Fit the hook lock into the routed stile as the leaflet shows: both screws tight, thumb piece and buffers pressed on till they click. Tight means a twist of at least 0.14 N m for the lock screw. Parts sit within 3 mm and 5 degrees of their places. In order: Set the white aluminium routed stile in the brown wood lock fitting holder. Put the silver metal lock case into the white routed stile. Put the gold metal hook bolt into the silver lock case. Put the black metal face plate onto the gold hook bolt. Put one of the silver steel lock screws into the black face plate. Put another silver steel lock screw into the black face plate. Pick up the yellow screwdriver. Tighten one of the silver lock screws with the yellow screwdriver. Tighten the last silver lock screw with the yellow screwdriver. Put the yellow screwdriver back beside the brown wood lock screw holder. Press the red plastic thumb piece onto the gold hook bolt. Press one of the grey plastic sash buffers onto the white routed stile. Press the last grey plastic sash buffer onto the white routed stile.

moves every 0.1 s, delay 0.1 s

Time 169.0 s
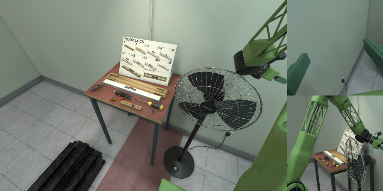C545 R664597389589540521523499403104e583479310

hold
R500495500
R500487500
R500475500
R500464500
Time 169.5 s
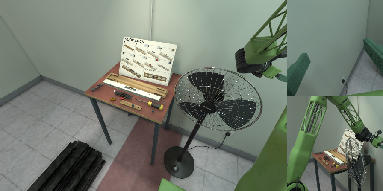C545 R664592389589541521524498403104e582477306

R500457499
R500455500
R500456501
R500456500
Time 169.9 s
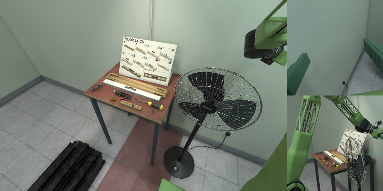C545 R664573389589541521523498403104e577471294

R500463499
R500473500
R500484501
hold
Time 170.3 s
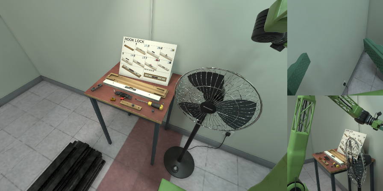C545 R664560389589541521523499403104e575469286

hold
hold
hold
B500500503
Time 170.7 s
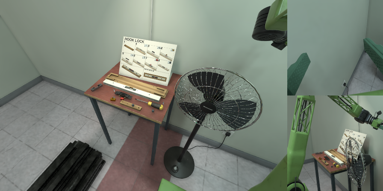C545 R664560389589541521523499403104e574469286

B500500511
B500500523
B500500534
B500500544
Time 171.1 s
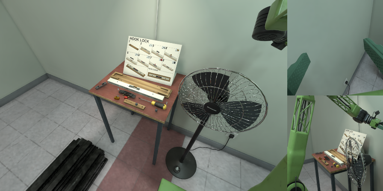C545 R664560389589541521524499403104e575469286

B500500553
B500500562
B500500568
B500500573
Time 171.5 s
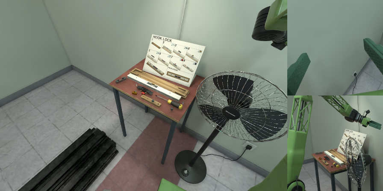C545 R663560389589540521523498403104e574469286

B500500577
B500500579
B500500579
B500500577
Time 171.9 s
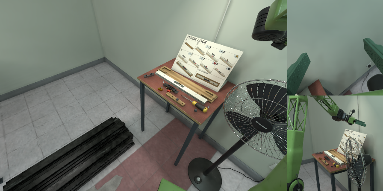C545 R663560389589540521523498403104e576469286

B500500574
B500500569
B500500562
B500500555
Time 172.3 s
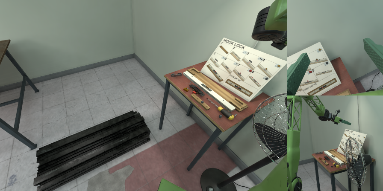C545 R664560389589540521523498403104e575469286

B500500546
B500500536
R501500500 B500500525
B500500514
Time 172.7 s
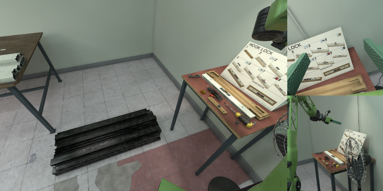C545 R664560389589540521523498403104e575469286

hold
hold
hold
hold
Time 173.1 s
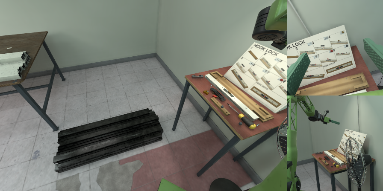C545 R664560389589540521523499403104e574469286

R499514505498498503500
R498531510496496507500
R497549517494493510500
R495559520493492512500
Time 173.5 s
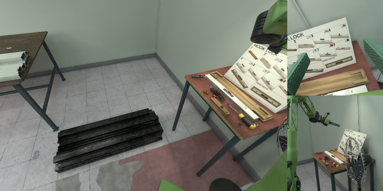C545 R663572393584549523529496405104e577471292

R495565522493491514500
R495565522494491515500
R495564521495491514500
R494565522495491514500
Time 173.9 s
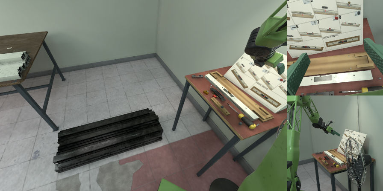C545 R661600403569567528542494410104e585478308

R494564521496492514500
R494560520497492513500
R495550517498493511500
R497536512499495508500
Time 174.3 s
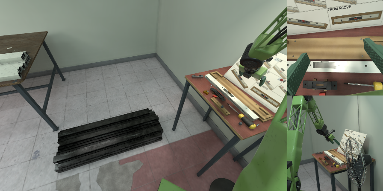C545 R658626411552580531553498415104e594488322

R498518506500498505500
R499507502
hold
hold
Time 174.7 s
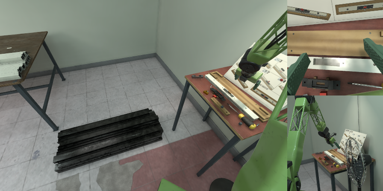C545 R658631413548582531555500416104e597490325

R498503502502509503460
R497507505505520506460
R495513509507530510460
R493515510509537513460
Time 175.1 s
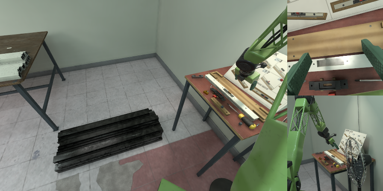C545 R656634415548585524530510405083e596493330

R491517511509540514464
R490517511508541515500
R490517511508542516500
R489517511507542517500
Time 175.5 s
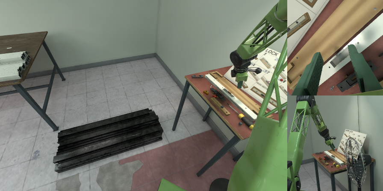C545 R652641419538592508466522409047e598500339

R488517511506542518500
R487517513505542520500
R488515513505539520500
R490512511503532517500
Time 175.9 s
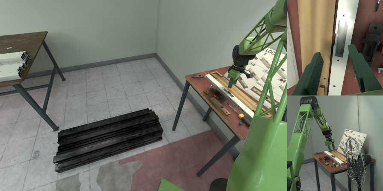C545 R647647424516599500419513443047e602506345

R492508507502523513500
R496505504501511507500
hold
hold
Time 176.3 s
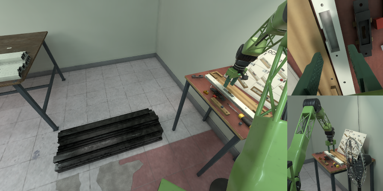C545 R645650427500600500405500468047e608511348

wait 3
R500500499
hold
hold
R500508500
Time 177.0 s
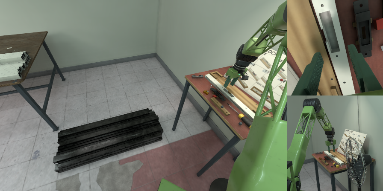C545 R645650427500600500405500467047e608511348

R500517500
R501526500500501500500
R501528500
R500523500
